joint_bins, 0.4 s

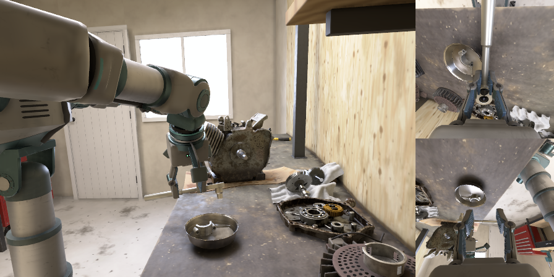R joints 96 41 -102 110 -73 60 -50, 428 -61 205, -10 42 -90, -93 -37 -7, 47. L joints 74 57 -90 119 -103 65 -118, 425 178 115, 12 -29 -95, 2 96 -29, 13. Torso joints 464. Base. Camera 523 -597 404, -9 98 -17, 100 8 -5

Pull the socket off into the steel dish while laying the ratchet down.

108 117 132 115 129 90 156 125 120 130 137 122 171 94 102 18 128 128 128 128
